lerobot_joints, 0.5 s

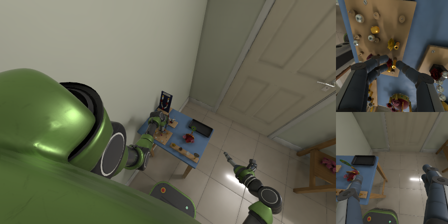R joints 16 -23 120 58 -78 44, 465 -189 275, 76 11 -64, 14 -99 0, 126, tips 0 -75 146, 12 74 147, -12 74 147. L joints 20 7 66 23 -46 152, 495 329 38, -14 -15 -98, 99 2 -14, 15, tips 0 17 145, 12 -16 146, -12 -15 147. Torso joints 810. Base. Head 32 56. Camera 93 39 1024, 47 30 -83, 54 -84 0
{"right_j1.pos": 15.7, "right_j2.pos": -22.9, "right_j3.pos": 120.4, "right_j4.pos": 57.6, "right_j5.pos": -77.9, "right_j6.pos": 44.2, "right_grip.pos": 100, "right_thumb_x.pos": 0.0, "right_thumb_y.pos": -74.9, "right_thumb_z.pos": 145.6, "right_index_x.pos": 11.5, "right_index_y.pos": 73.7, "right_index_z.pos": 146.7, "right_middle_x.pos": -11.5, "right_middle_y.pos": 73.7, "right_middle_z.pos": 146.7, "left_j1.pos": 20.4, "left_j2.pos": 7.1, "left_j3.pos": 65.7, "left_j4.pos": 22.5, "left_j5.pos": -46.2, "left_j6.pos": 152.5, "left_grip.pos": 12, "left_thumb_x.pos": 0.0, "left_thumb_y.pos": 16.6, "left_thumb_z.pos": 145.2, "left_index_x.pos": 11.5, "left_index_y.pos": -15.6, "left_index_z.pos": 146.4, "left_middle_x.pos": -11.5, "left_middle_y.pos": -15.3, "left_middle_z.pos": 146.9, "t1.pos": 810.0, "forward.pos": 0.0, "left.pos": 0.0, "turn_left.pos": 0.0, "pan.pos": 32.5, "tilt.pos": 55.7}

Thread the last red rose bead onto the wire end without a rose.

{"right_j1.pos": 15.7, "right_j2.pos": -22.9, "right_j3.pos": 120.4, "right_j4.pos": 57.6, "right_j5.pos": -77.9, "right_j6.pos": 44.2, "right_grip.pos": 100, "right_thumb_x.pos": 0.0, "right_thumb_y.pos": -74.8, "right_thumb_z.pos": 145.6, "right_index_x.pos": 11.5, "right_index_y.pos": 73.6, "right_index_z.pos": 146.8, "right_middle_x.pos": -11.5, "right_middle_y.pos": 73.6, "right_middle_z.pos": 146.8, "left_j1.pos": 20.3, "left_j2.pos": 5.3, "left_j3.pos": 72.8, "left_j4.pos": 20.8, "left_j5.pos": -51.1, "left_j6.pos": 155.2, "left_grip.pos": 0, "left_thumb_x.pos": 0.0, "left_thumb_y.pos": 11.3, "left_thumb_z.pos": 143.5, "left_index_x.pos": 11.5, "left_index_y.pos": -11.5, "left_index_z.pos": 145.6, "left_middle_x.pos": -11.5, "left_middle_y.pos": -11.5, "left_middle_z.pos": 145.7, "t1.pos": 810.0, "forward.pos": 0.0, "left.pos": -0.2, "turn_left.pos": 0.0, "pan.pos": 32.4, "tilt.pos": 55.7}
